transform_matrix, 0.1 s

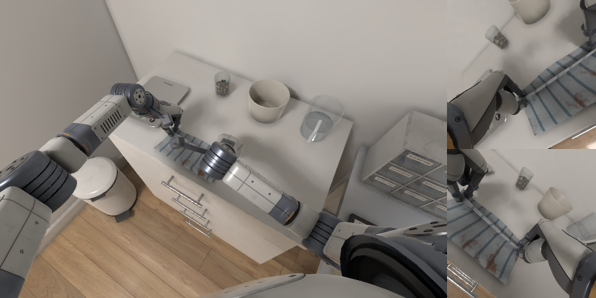R 421 -84 24, 7 9 -99, 83 -55 1, 0, tips 15 37 125, 17 51 125, 6 43 69, -10 41 61, -22 40 55. L 557 42 24, -9 11 -99, -63 76 15, 0, tips 15 -37 125, 17 -51 126, 6 -43 69, -10 -41 61, -22 -40 55. Camera 107 -17 591, 52 -13 -85, -24 -97 0
right matrix: 0.546 0.835 0.069 0.421 0.830 -0.550 0.087 -0.084 0.110 0.010 -0.994 0.024; gripper: 0.000; thumb: 0.015 0.037 0.125; index: 0.017 0.051 0.125; middle: 0.006 0.043 0.069; ring: -0.010 0.041 0.061; little: -0.022 0.040 0.055
left matrix: -0.773 -0.628 -0.092 0.557 -0.635 0.764 0.114 0.042 -0.001 0.147 -0.989 0.024; gripper: 0.000; thumb: 0.015 -0.037 0.125; index: 0.017 -0.051 0.126; middle: 0.006 -0.043 0.069; ring: -0.010 -0.041 0.061; little: -0.022 -0.040 0.055

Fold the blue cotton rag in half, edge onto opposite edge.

right matrix: 0.556 0.828 0.065 0.421 0.824 -0.560 0.082 -0.086 0.105 0.008 -0.994 0.019; thumb: 0.016 0.045 0.123; index: 0.017 0.045 0.124; middle: 0.006 0.043 0.068; little: -0.021 0.040 0.055
left matrix: -0.772 -0.629 -0.089 0.559 -0.636 0.763 0.117 0.042 -0.006 0.147 -0.989 0.020; thumb: 0.015 -0.043 0.123; index: 0.017 -0.046 0.124; ring: -0.010 -0.042 0.061; little: -0.021 -0.040 0.056
